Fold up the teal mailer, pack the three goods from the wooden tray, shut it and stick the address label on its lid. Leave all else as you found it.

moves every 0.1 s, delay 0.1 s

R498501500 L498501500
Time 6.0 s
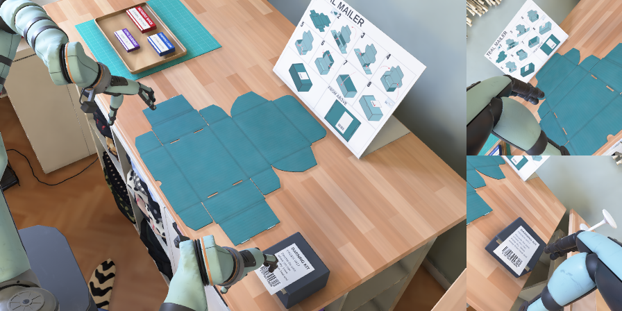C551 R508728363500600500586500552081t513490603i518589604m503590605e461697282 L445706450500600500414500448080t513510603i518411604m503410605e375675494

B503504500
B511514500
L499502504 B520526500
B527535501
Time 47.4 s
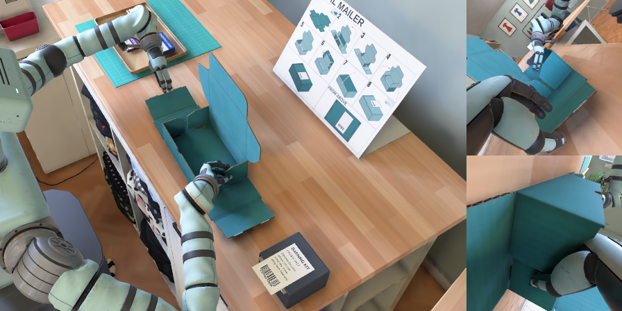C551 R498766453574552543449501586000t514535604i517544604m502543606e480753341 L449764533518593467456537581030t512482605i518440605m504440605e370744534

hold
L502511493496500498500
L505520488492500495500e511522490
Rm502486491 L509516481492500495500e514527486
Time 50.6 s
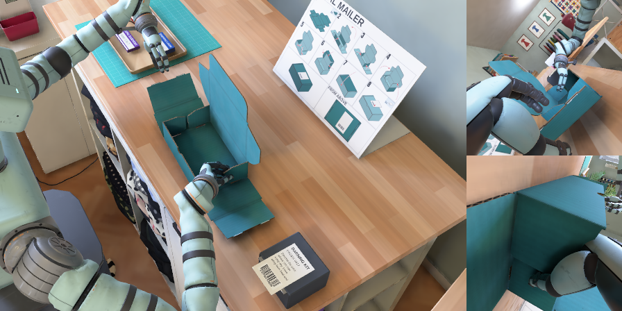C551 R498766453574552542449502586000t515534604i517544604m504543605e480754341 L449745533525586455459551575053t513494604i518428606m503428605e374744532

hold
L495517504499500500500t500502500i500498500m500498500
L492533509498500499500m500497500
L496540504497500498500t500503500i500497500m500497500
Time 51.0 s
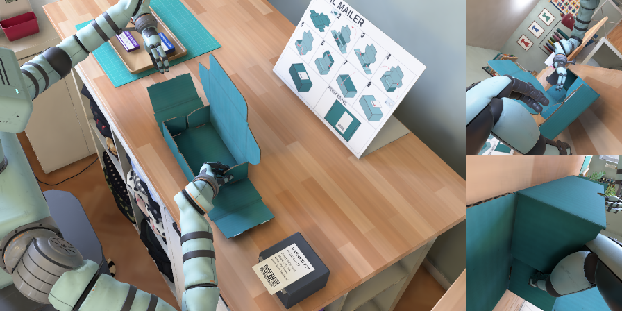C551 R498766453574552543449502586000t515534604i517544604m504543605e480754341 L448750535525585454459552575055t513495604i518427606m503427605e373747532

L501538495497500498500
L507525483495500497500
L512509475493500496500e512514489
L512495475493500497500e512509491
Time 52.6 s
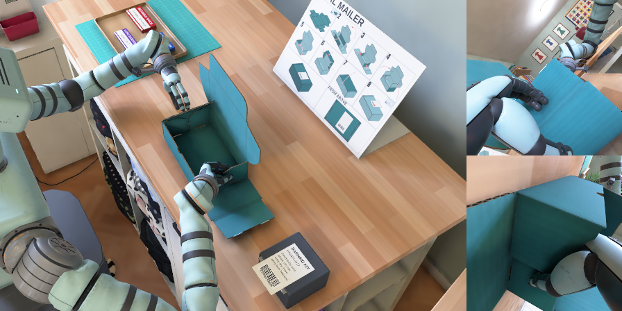C551 R498766453574552542450502586000t515534604i517544604m504543605e480754341 L466755502531576443464564567059t512497604i518425606m503425605e382764519

L509501481513500507500
L507502486515500508500
L505504489516500508500t500499500i500501500
L504505492517499507500m500501500
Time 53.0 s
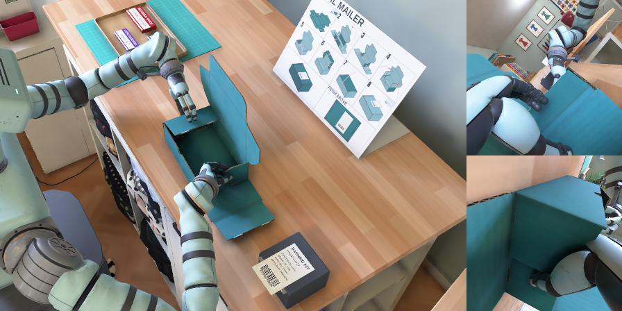C551 R498766452574552542450502586000t515535604i517544604m504543605e480754341 L470756495522589459458546578060t512497604i518424606m503425605e388758520

L504506494518498505500t500497500i500502500m500503500
L504508496519497502500t500495500m500501500
L503510498519497499500t501486500i500508500m500505500
L501511499519498497500t501476497i499515499m500509499
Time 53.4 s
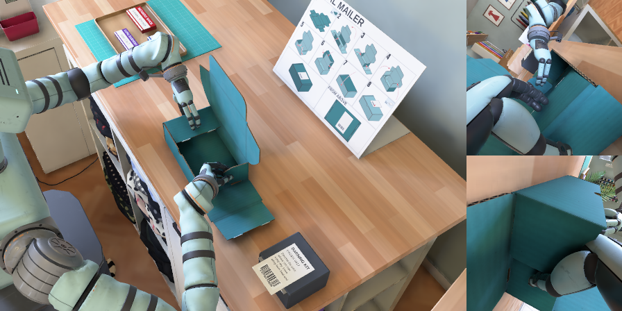C551 R498766452574552542450502586000t515535604i517544604m504543605e480754341 L471758494517597482454524585056t513494604i518426606m504426605e390754521

L501513499519499495500t502474495i499518498m500510499e501502498
L501514500517499494500t501486497i499511499m500505500
L501515499515500493500t502481495i500514497m500509499
R501504498 L502515499513500492500t501485496i500511498m500508499
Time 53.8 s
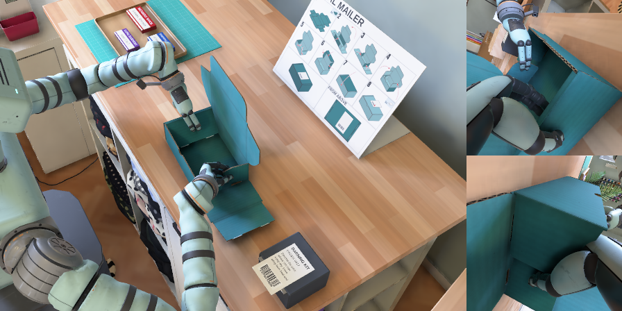C551 R498766453574552542450502586000t515535604i517545605m504543605e480754341 L472763495524596510452503588029t513478603i517438605m504435604e389755521

L502515500512501491500t501488497i500507499m500507499
L502514501511501491500t501494499i500503500m500503500
L502515502508501492500t501495500i500503500m500500501
L501513504506501493500t500496500
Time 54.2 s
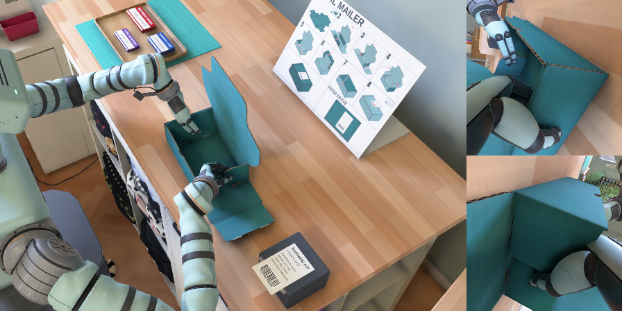C551 R498766452575551542450502586000t515535604i517545605m504543605e480754341 L473767496539588529452492588021t513475603i517441604m504442604e384762519

Rt505531482m501486491 L501510505504500494500t501492498i500507499m500502500
L500506506t502483494i500516496m500507498
L501504506500500499500t502477491i500521494m500510497
Rm502487492 L501502506497500498500
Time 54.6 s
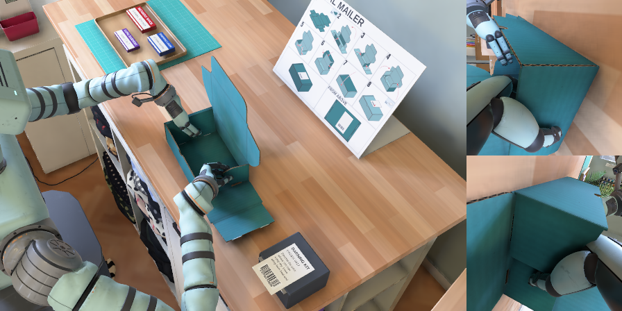C551 R498766452575551542450502586000t515535604i517545605m503543605e480754341 L473769497545583532452492588021t513473603i517439605m504440605e382765518

L500501506495499498500t502479491i500521493m500511496
L499501505495499497500i499521493
L499500503495500497500t502479490i499521493m500512496e498505497
L499500500494500497500m500508498
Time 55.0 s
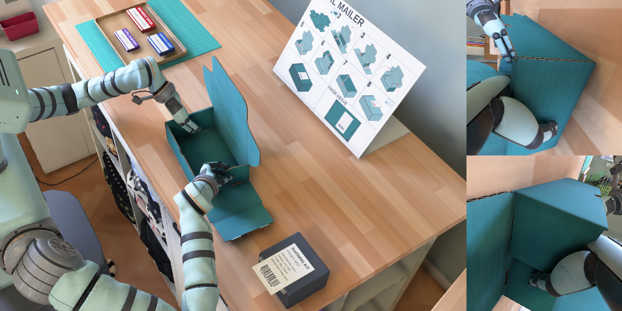C551 R499766453575551542450502586000t515535604i517545605m502542605e480754341 L473769499548584526452500588004t513465600i518449603m503447602e380767518

L499500501494500497500t502482492m501509498
L499501502494500496500t502480490i497517493m501510497
L499502502494500497500t502479490i497518493m501511496
L499501501496500498500i498518492m500512495
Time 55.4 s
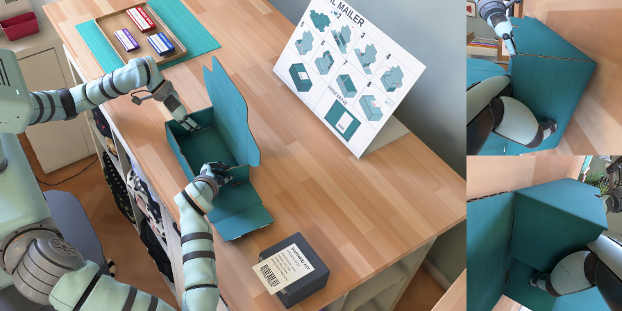C551 R499766452575551542450502586000t515535604i517545605m502542605e480754341 L473768499552583519452510587004t513465601i518449604m504447604e378770516

hold
hold
Rt504531482m502488492
Lt504480491i503516493
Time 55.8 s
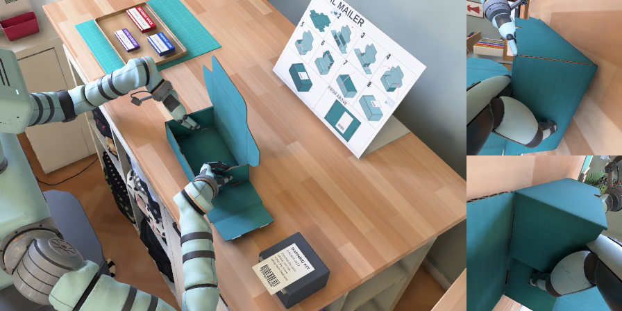C551 R499766452575551542450502587000t515535604i517545605m502542605e480754341 L473768499553583517452513587004t512466602i514450604m503448604e377771516

L500503501504500501500t502487495i503512496m500509496
Rm501486491 L500506500508500504500t501491497i503509497m500507497
L500509499509500504500t501494498i501507498
L500513500507500504500t501497499i501505498m501506497
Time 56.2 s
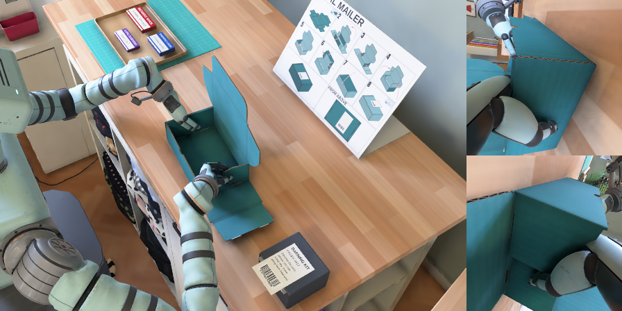C551 R499766452575551542450502587000t515535604i517545605m504543605e480754341 L473769499550584522452506588004t512466602i517449604m503448604e378769517

L500514501504500503500t501498499i500504499m501505498
L500514501t502495499m501502500
L500514502t502496499
L501514502i500503499
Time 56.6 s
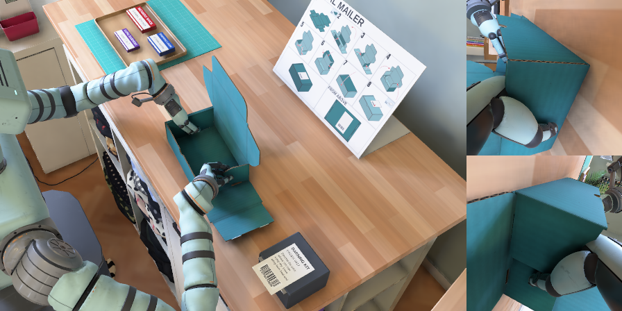C551 R499766452575551542450502587000t515535604i517545605m503543605e480754342 L473771499547584527452499588006t511467603i518449605m504449604e380768517

L501514502t502497499
L501514502t502496499i500504499m500503500
Rt503530483 L501514503
hold
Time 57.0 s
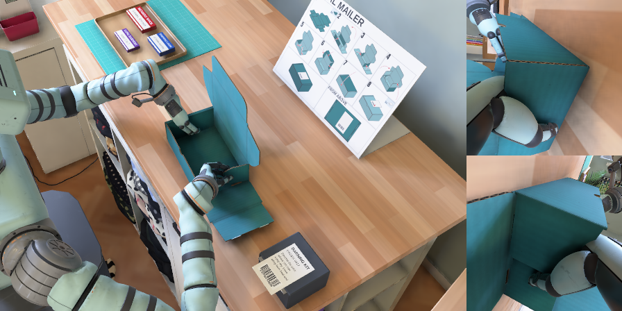C551 R498766452575551542450502587000t515535604i517545605m503543605e480754342 L473771498545585527451498587006t511468603i518450604m504449605e380767517

hold
Rt503529484i499481490m501487491 L501507503t503489496i499507498m500504498
Rt503527486i499482491m501488492 L500501503t504481492i499513495m500507497
R501504499502497498500t503526486i499483491 L499501501501500497500t504479490i499515494m500509496
R502504498502496498500t502525487 L497501498501498497500t503479490i499516493
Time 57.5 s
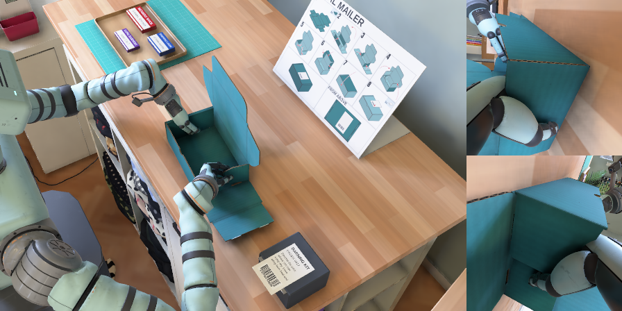C551 R499766452575552542450502587000t515535604i517545605m504543605e481754342 L473771499545585527452498587005t512467603i518450605m504449605e380767518

R502504496502495498500i499483492 L495501495500496498500m500510496
R503504495502494498500 L493501493500495498500
R504504496502494498500t502524488i499484492 L494501493501496499500i500515494
R504505496502495498500 L497502494501497499500
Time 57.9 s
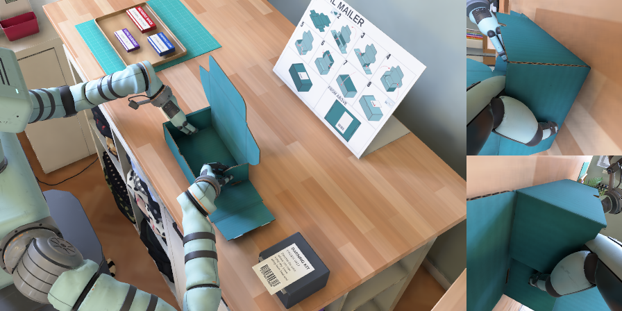C551 R499766452572552546445502584000t515535604i517545605m504543605e481751339 L471771498545584530447498585004t512467603i517451604m503450605e378768518

L499502496
hold
hold
B500501500
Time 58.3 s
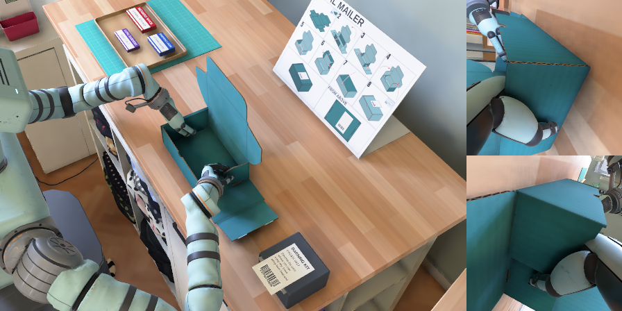C551 R499766452571552548443502582000t515535604i517545605m504543605e482749339 L469771496544584531444498583004t512467603i518451605m503450605e378769517

R502504497 B500510500
B500524500
B500538500
B500547501
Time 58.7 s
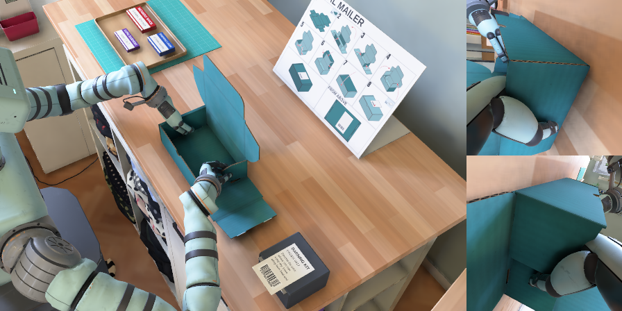C551 R495765457570551549442501582000t515535604i517545605m504543605e477749348 L465770501544584532444497583004t512467603i518451605m503450605e372769526

B501550500
B502545500
B501534500
B501518499
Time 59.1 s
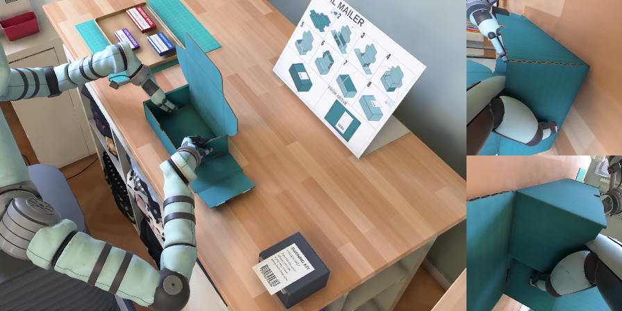C551 R484766477571551549442503581000t515535604i517545605m504543605e469749362 L454771521544584531444499583004t512467603i518451605m503450605e364769539

hold
hold
hold
hold
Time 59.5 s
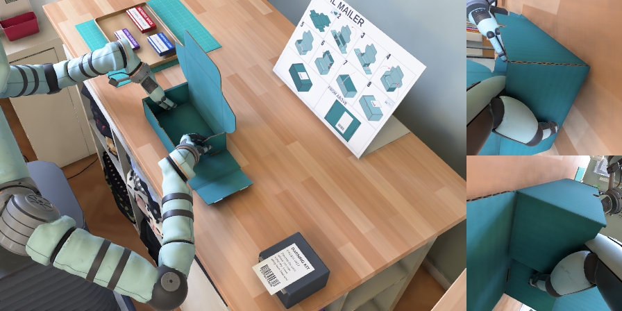C551 R484766477570552549442502582000t515535604i517545605m504543605e466749366 L454771522544584532444498583004t512467603i518451605m503450605e362769543

R499501501500500500500 L499501501500500500500
hold
hold
Rt502523489 L499501500
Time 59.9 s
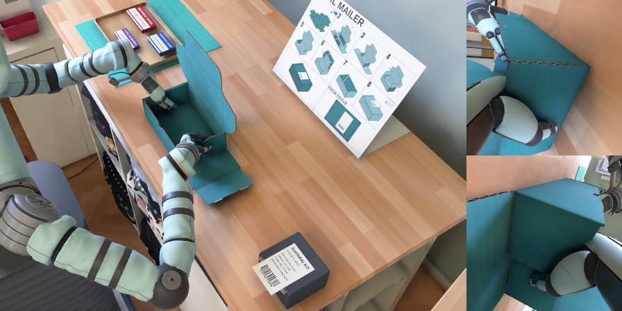C551 R484766478570553548443502582000t515535604i517545605m504543605e467749366 L454771522543585531444497583004t512467603i518451605m503450605e362768544

R499501500t501519492i500487494m500490494
R500501500498500504500t500508497i500495498m500496498
R500500500494500511500t500500499i499501500m500501500
R500499501492499513500t499500499i497502500m499502500 Lt502478490
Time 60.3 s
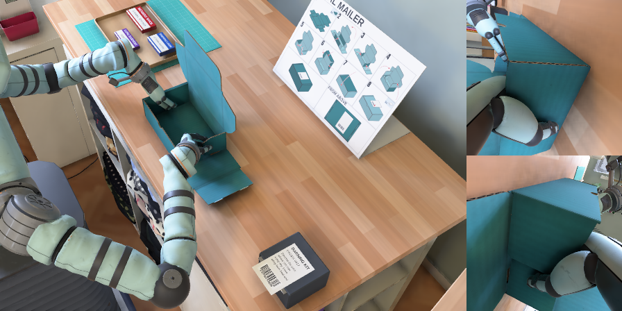C551 R484766478568557546443501582000t515533605i520545605m505543605e467747366 L454771522543585532444497583004t512467603i518451605m503450605e362769543

R500499501492499514500t500499500i499502500m500502500
R501499501492500514500t500499500i499502500m500502500
R501498501491500514500t500496500i499505500m500506500
R501498501491500514500t499490500i500510500m499511500
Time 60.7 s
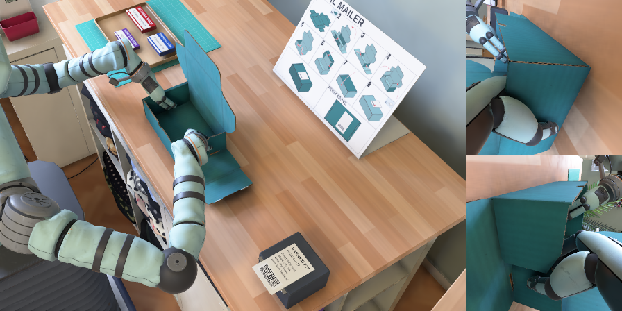C551 R484765478551578536442500582004t515530604i517549605m504547605e472736372 L454771522543584532444498583004t512467603i518451605m503450605e362768543

R500498501492500513500i500508500
R499491500495500509500t498494500
R499482500t499498500
R499472500m500501500
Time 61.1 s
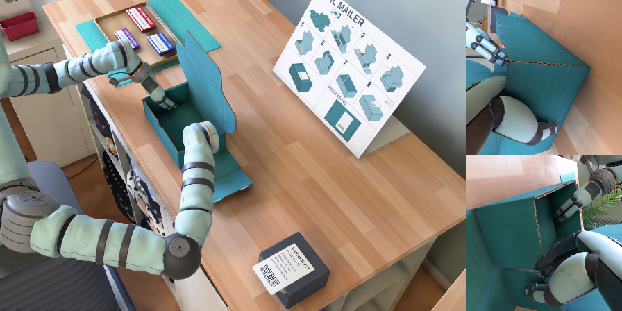C551 R484762478540587530442498582021t513522604i517556605m504556605e473732375 L454771522543585531444498583004t512467603i518451605m503450605e362768543

R499466497500500501500t500498500i500502500m500502500
R502470482500501507500m500503500
R506479464500502515500
R510486455499502520500t500497500i500503500m500503500
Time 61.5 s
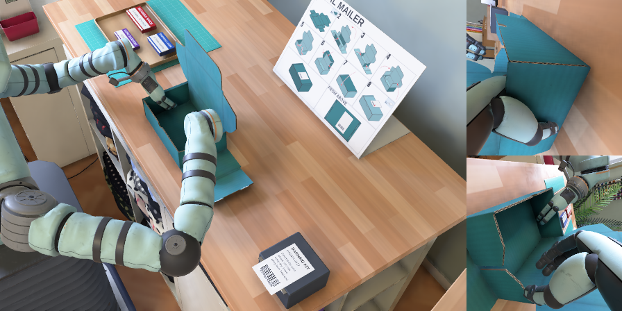C551 R485749473534589530444494582025t513521604i517558605m503558605e474725372 L454771522543585531444498583004t512467603i518451605m503450605e362768543

R513492453499502521500
R518503456500500520500
R524514460500498519500
R528521463500497518500
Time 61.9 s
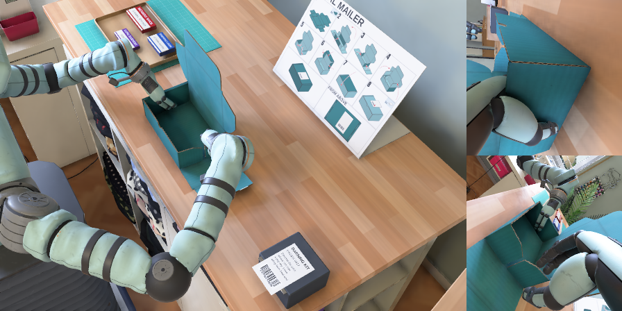C551 R491747453506596529449478583030t513518604i517561605m503561605e470723360 L454771522543584531444498583004t511467604i518451605m503450605e362768543

R528525465501497516500e501518505
R520534473502497512500e500530509
R512541483502498509500e498536512
R505530491501500505500e499524510
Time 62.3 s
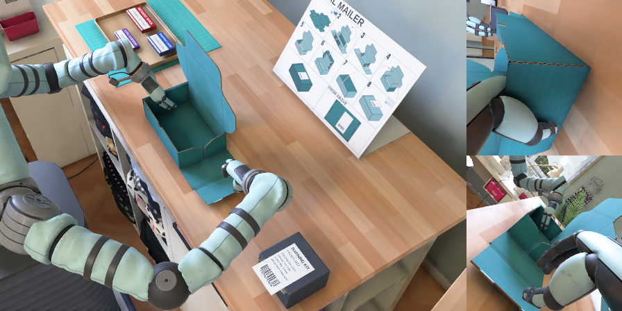C551 R501759440484593532451464580030t513518604i517561605m503561605e469733360 L454771522543585531444498583004t511467604i518451605m503450605e362769544

hold
hold
hold
R499502500500500500500
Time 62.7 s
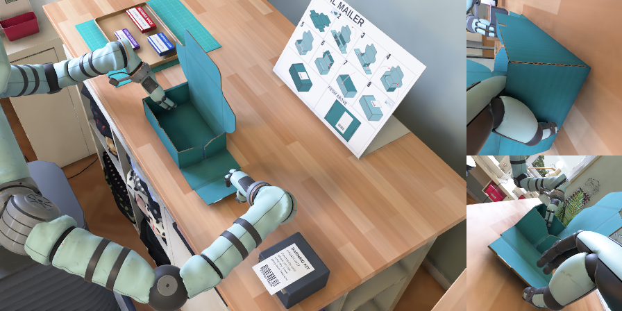C551 R502764438481593532452463579030t513518604i517561605m503561605e468740361 L454771522543584531444498583004t511467604i518451605m503450605e362768543

hold
R497506502502500501500
R492516506505501503500e496520504
R488519513508502504500e492532507
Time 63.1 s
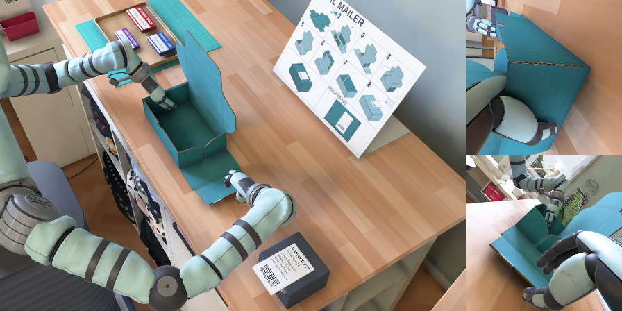C551 R501766439480592534453460579030t513518604i517561605m503561605e468741361 L454771522543585531444498583004t511467604i518451605m503450605e362768543

R486512520508502504500e494526510
R484505524505501503500
R483501526502500502500
R485494524500500500500
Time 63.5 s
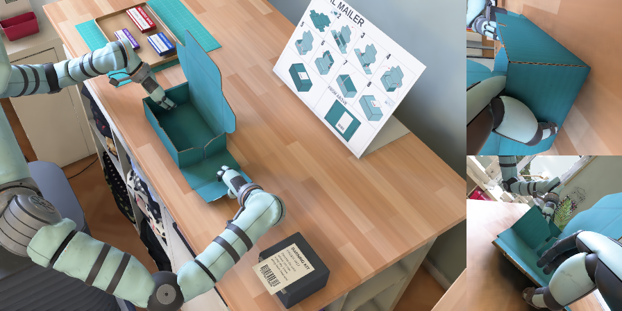C551 R495770448475587543457451576030t513518604i517561605m503561605e465753365 L454771522543585532444498583004t511467604i518451605m503450605e362768543

R488484519497500498500
R491478513495500497500
R493480510495500497500t500501500
R493484509496500497500
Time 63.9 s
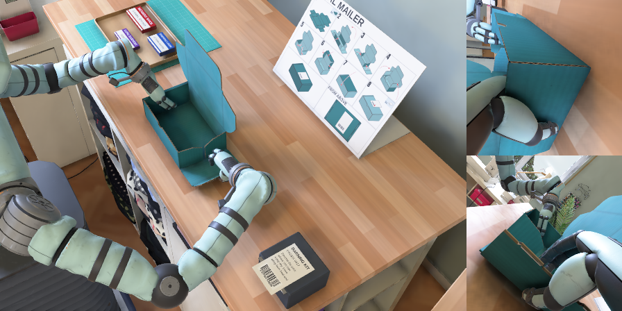C551 R491763456478590538455456578031t513517605i517561605m503561605e467750368 L454771522543585532444498583004t511467604i518451605m503450605e362768543

R494485509497500498500
R493485510497500498500t500504500 Lt502477488i499514494m501508496
R492487512497500498500
R491490514497500498500t500505500
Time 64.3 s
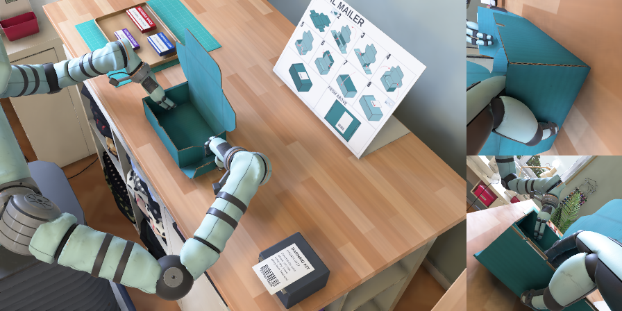C551 R489756460481592533454462580033t513515605i517561605m503561605e469745370 L454771522543584532444498583004t511468604i517451605m504450605e362769543

R490491515497500499500t500506499
R489491517497500498500
R485491523496500497500t500505499
R489489516497500498500t500501500i500503501m500503500
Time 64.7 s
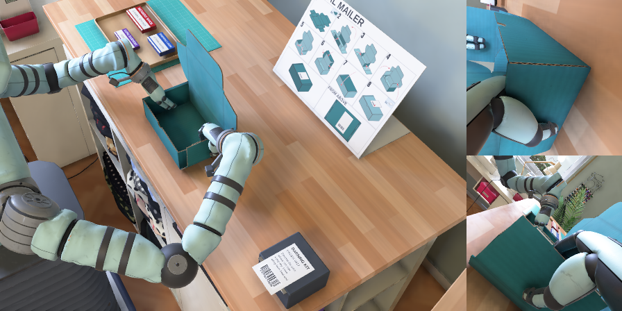C551 R485752467484595528453468582030t513518604i517561605m503561605e471741375 L454771522543584532444497583004t511468603i517452605m504451605e362768543

R503484491501500501500t500499500i500503500
R515482470505500503500t500496500i500504500m500505500
R519485462507500503500t500495500i500504500
R520492460507500504500t500495500
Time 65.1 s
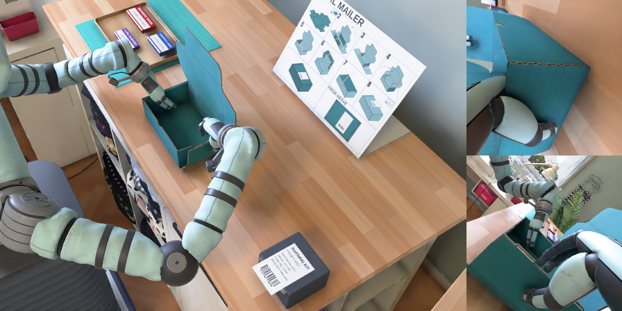C551 R488744460482593532454463581038t512515604i517565605m503566605e472738371 L454771522543584532444498583004t511467603i517452605m504450605e362769543

R521500460507500504500t500494500i500504500m500504500
R521505461508500504500e494508487
R521507461508499505500t500494500i500506500m500506500e494515495
R517507468506499504500e497513501
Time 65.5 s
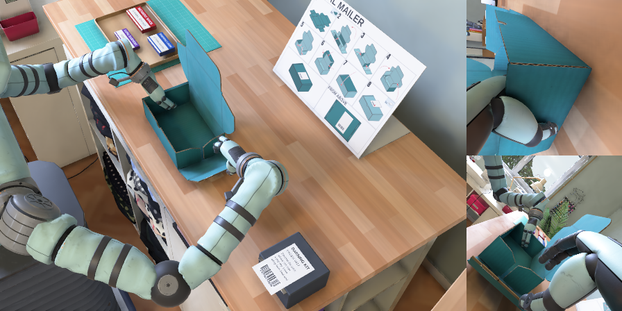C551 R497744445477588542456452576047t512510604i517569605m503569605e469740364 L454771522543584532444498583004t511467603i517451605m504450605e362769543

R508505483e500505502
Ri500501500
hold
hold
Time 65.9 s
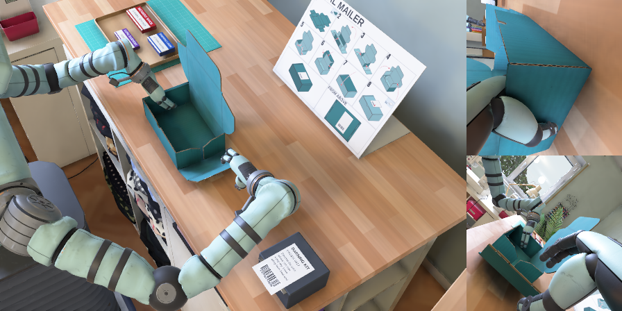C551 R500745438474586545457448574054t512506604i517573606m503573605e468745364 L454771522543584532444498583004t511467603i517451605m504450605e362769543

hold
R499501500 Lt504477489m500508497
R498502502
hold
hold
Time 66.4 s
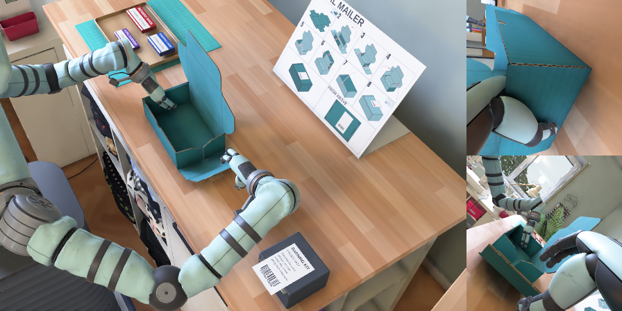C551 R500746439474586545457449574054t512506604i517573606m503573605e468745364 L454771522543584532444498583004t511467603i517452605m504450605e362769543

hold
R501517490501501500500t500498500i500501500m500502500 L499502500t504474486i499516492m500509495
R502534482502502501500t500497500i500503500m500503500 L499503500t505471484i499517491m500510495
R500541489503502502500 Lt505470483i501519491m500512495
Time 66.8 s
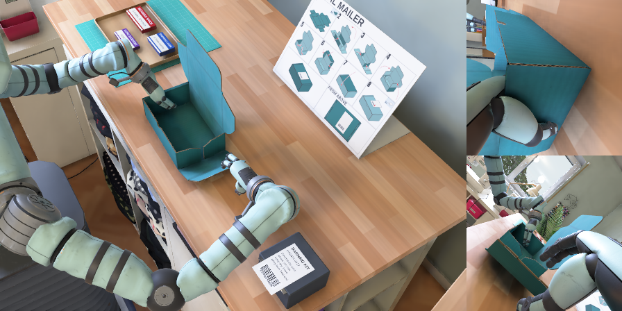C551 R501751436475585546458448574056t512505604i517573606m503574605e467746363 L454771522543584531444498583004t511467603i515452604m504450605e362769543

R496541501504501502500 Lm500511495
R491526513505500503500 Lt505469483
R487509521506500504500
R487494522507500503500
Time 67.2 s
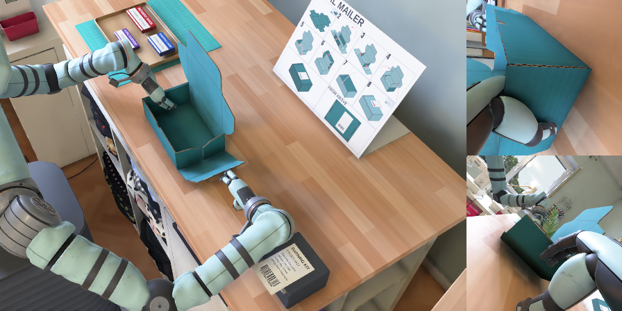C551 R498764440471580553462439570060t512503604i517576606m503576605e462758363 L454771522543585531444498583003t511467603i516452604m503451605e362769543

R488484521506500503500e500508515
R487483522503500502500e501506517
R485487525
R485491526
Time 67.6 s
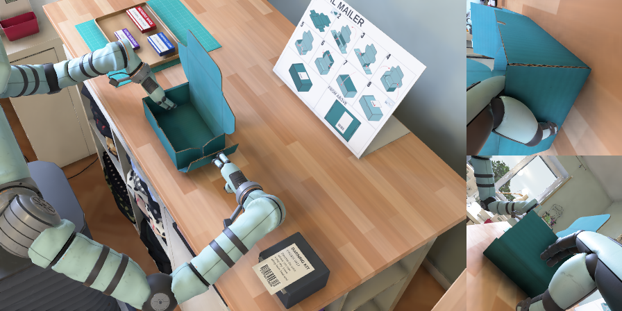C551 R493758448469576557464435567060t512503604i517576606m503575605e461761368 L454771522543585531444498583003t511467603i516452604m503451605e362769543

R485493525
R486494524
R486497524
R486500524
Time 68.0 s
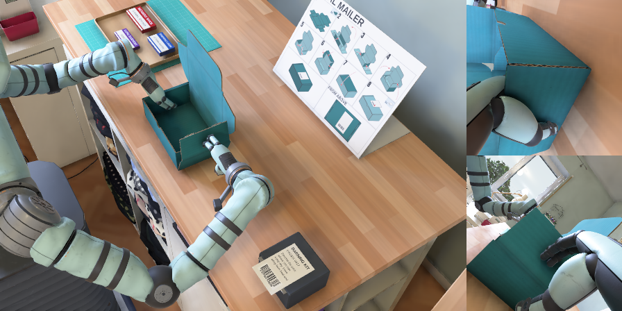C551 R487754459469576557464435567059t512503604i517575606m503576605e461763373 L454771522543585532444497583003t511467603i516452604m503451605e362769543

R486502523
R487504523499500499500
R489505523496500498500i501500500
R489502521492500495500
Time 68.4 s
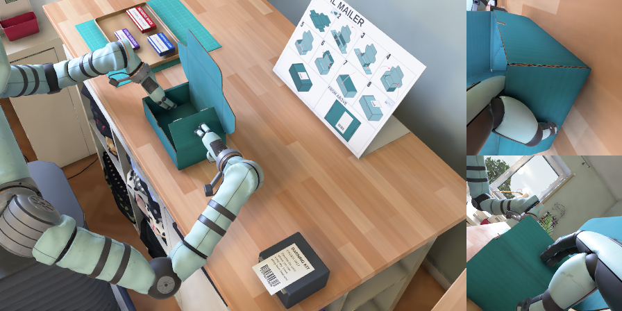C551 R481755470469578555463437568059t512503604i518575606m503574605e462764380 L454771522543585532444497583003t511467603i516452604m503451605e362769543

R490500518488500493500
R492501513485500492500
R494504509484500491500
R496505507485501489500t501501500i499499500m500499500
